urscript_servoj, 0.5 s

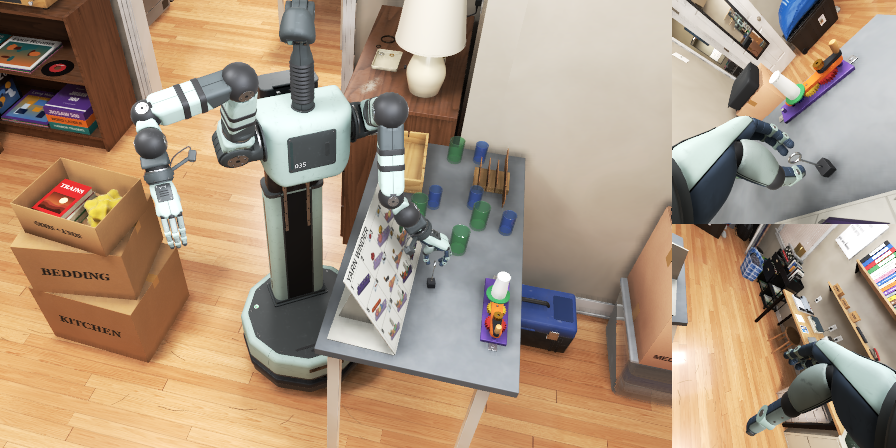R joints 157 -9 -81 109 -76 -27 -11, 383 -412 405, 0 0 -100, 100 0 0, 81, tips 13 -10 103, 18 89 104, 3 90 105, -11 90 102. L joints 134 -12 9 117 36 -10 78, 457 256 112, 0 0 -100, -32 -95 0, 25, tips 13 -20 105, 20 -58 106, 5 -57 106, -8 -34 55. Torso joints 756. Base. Camera 1402 -415 1382, -66 25 -71, 35 94 1
servoj([2.7393, -0.1489, -1.4125, 1.8962, -1.3260, -0.4626, -0.1918]) # right
rq_move(0) # right
set_thumb([0.013, -0.010, 0.103]) # right
set_index([0.018, 0.089, 0.104]) # right
set_middle([0.003, 0.090, 0.105]) # right
set_ring([-0.011, 0.090, 0.102]) # right
servoj([2.3456, -0.2032, 0.1610, 2.0466, 0.6298, -0.1814, 1.3587]) # left
rq_move(177) # left
set_thumb([0.013, -0.020, 0.105]) # left
set_index([0.020, -0.058, 0.106]) # left
set_middle([0.005, -0.057, 0.106]) # left
set_ring([-0.008, -0.034, 0.055]) # left
set_torso([0.756])
set_base([0.000, 0.000, 0.0000])

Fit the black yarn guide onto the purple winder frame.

servoj([2.3324, -0.2043, 0.1583, 2.0413, 0.6303, -0.1734, 1.3625]) # left
rq_move(246) # left
set_thumb([0.013, -0.031, 0.102]) # left
set_index([0.019, -0.050, 0.104]) # left
set_middle([0.005, -0.050, 0.103]) # left
set_base([0.000, 0.000, 0.0002])
